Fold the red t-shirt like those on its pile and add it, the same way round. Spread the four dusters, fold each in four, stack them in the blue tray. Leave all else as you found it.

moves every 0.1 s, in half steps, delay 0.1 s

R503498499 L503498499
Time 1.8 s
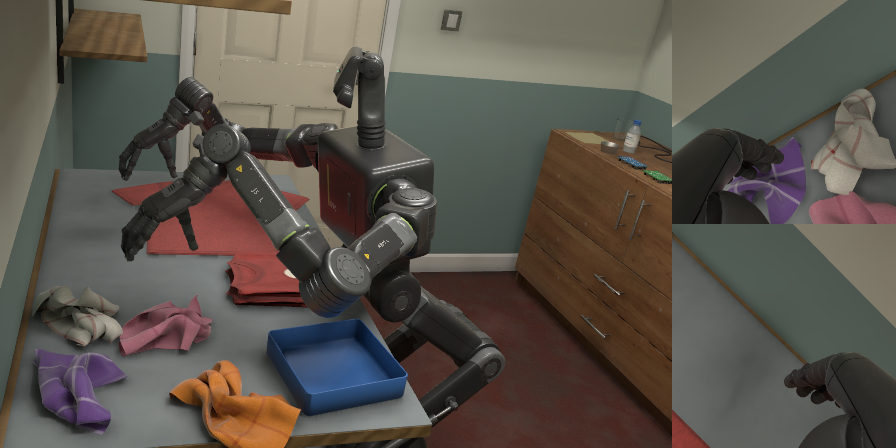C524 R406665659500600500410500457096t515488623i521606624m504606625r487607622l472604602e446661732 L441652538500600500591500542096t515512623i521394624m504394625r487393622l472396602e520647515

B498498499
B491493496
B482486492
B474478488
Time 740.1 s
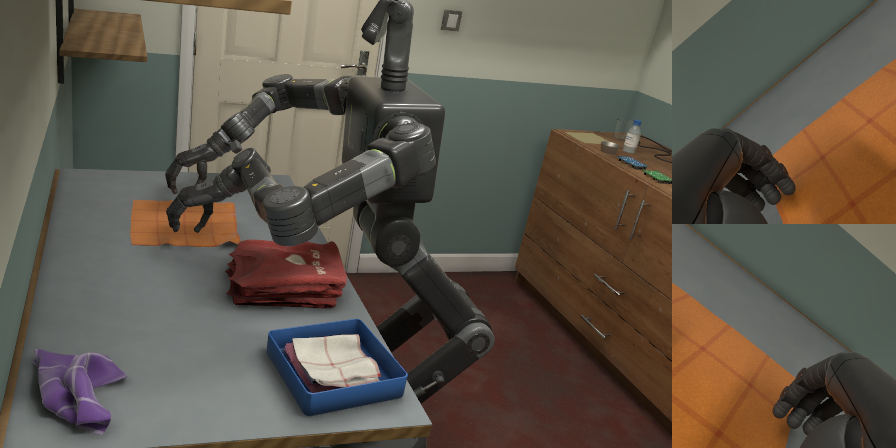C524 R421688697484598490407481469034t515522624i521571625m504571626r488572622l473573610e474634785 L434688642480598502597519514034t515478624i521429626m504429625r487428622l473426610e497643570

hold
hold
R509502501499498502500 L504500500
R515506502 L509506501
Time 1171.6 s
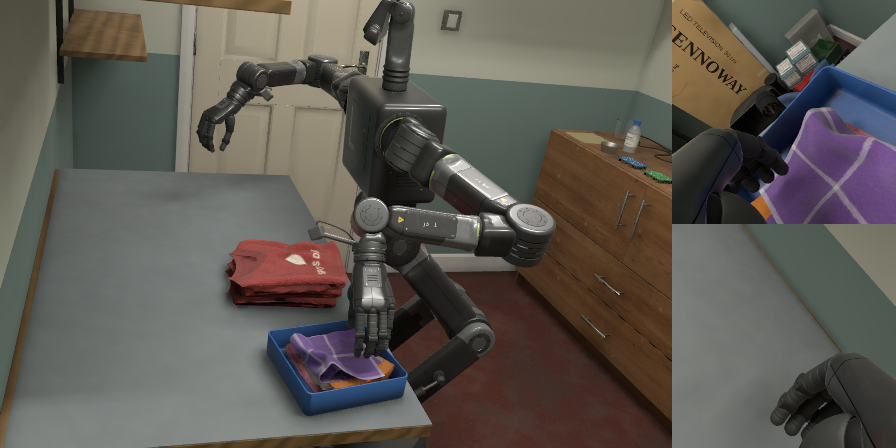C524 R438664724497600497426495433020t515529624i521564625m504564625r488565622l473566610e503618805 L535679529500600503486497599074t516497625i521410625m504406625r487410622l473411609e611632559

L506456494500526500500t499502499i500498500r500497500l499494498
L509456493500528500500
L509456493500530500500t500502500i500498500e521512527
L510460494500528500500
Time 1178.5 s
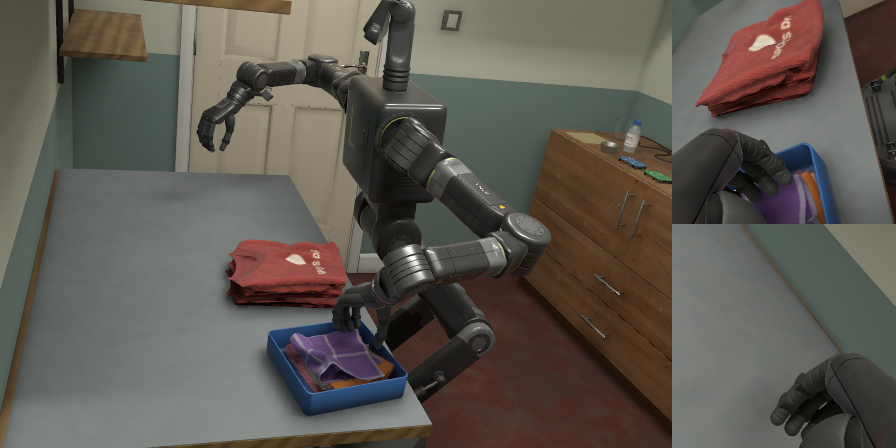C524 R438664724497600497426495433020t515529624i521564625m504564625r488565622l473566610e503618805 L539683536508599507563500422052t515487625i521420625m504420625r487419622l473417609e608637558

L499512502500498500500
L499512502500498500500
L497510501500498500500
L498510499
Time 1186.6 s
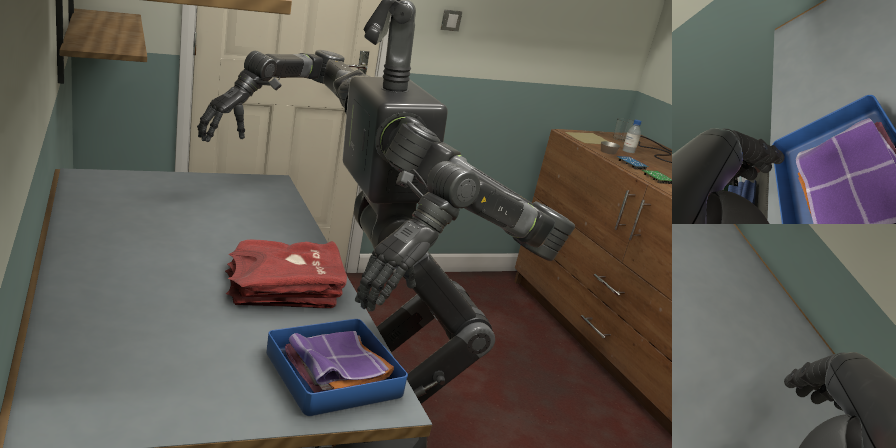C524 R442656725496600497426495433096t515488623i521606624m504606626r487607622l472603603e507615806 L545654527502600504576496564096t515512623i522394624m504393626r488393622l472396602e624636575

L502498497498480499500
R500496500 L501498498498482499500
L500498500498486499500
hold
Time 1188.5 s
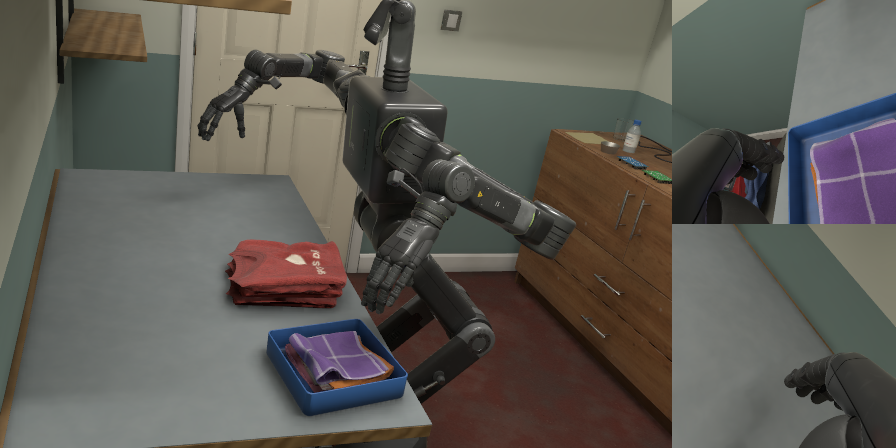C524 R442655726497600497426495433096t515488623i521606624m504606626r487607622l472603603e507615806 L545654527502600503567496574096t515512623i522394624m504393626r488393622l472396602e624635576

hold
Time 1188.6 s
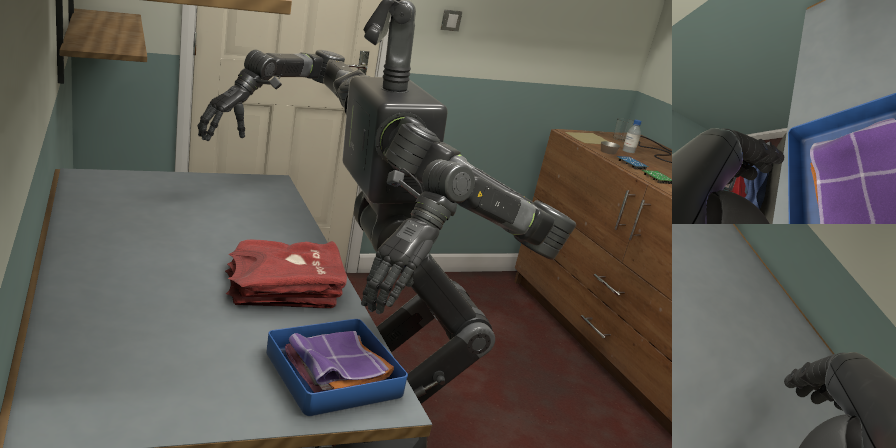C524 R442655726497600497426495433096t515488623i521606624m504606626r487607622l472603603e507615806 L545654527502600503567496574096t515512623i522394624m504393626r488393622l472396602e624635576

hold
hold
hold
hold
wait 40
done
